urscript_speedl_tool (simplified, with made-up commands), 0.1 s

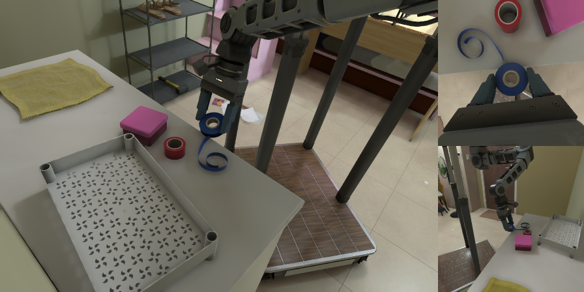R 27 422 564, -18 95 -25, -80 1 61, 66. Camera 456, 7 66 75, 100 -10 0

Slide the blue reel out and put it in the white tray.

speedl(in_tool([0.053, 0.007, -0.109, -0.07, 0.16, -0.02]), a=5)
rq_move(82)
